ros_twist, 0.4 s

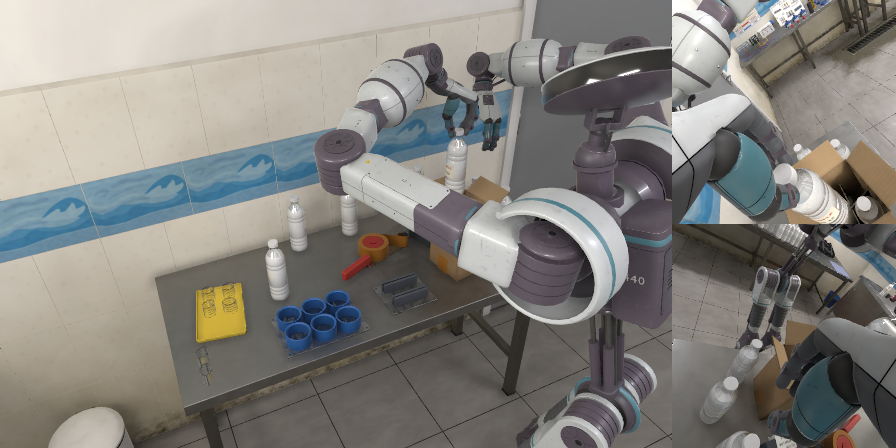R 598 -496 1165, 0 -1 -100, -70 71 0, 29, tips 21 33 153, 29 82 154, 6 82 155. L 558 -268 1296, -1 -2 -100, 33 94 -2, 19, tips 21 -35 153, 29 -76 154, 6 -71 154. Base. Camera -295 951 1942, 64 -54 -55, -67 -74 -5

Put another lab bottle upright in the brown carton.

right_twist: {linear: {x: 0.000, y: 0.000, z: 0.000}, angular: {x: 0.00, y: 0.00, z: 0.00}}
right_gripper: {position: 0.028}
right_thumb: {thumb_x: 0.000, thumb_y: 0.000, thumb_z: 0.000}
right_index: {index_x: 0.000, index_y: 0.000, index_z: 0.000}
right_middle: {middle_x: 0.000, middle_y: 0.000, middle_z: 0.000}
left_twist: {linear: {x: 0.010, y: 0.000, z: -0.130}, angular: {x: 0.03, y: -0.01, z: -0.02}}
left_gripper: {position: 0.004}
left_thumb: {thumb_x: 0.000, thumb_y: 0.000, thumb_z: 0.000}
left_index: {index_x: 0.000, index_y: 0.000, index_z: 0.000}
left_middle: {middle_x: 0.000, middle_y: 0.000, middle_z: 0.000}
cmd_vel: {linear: {x: 0.000, y: 0.000}, angular: {z: 0.000}}
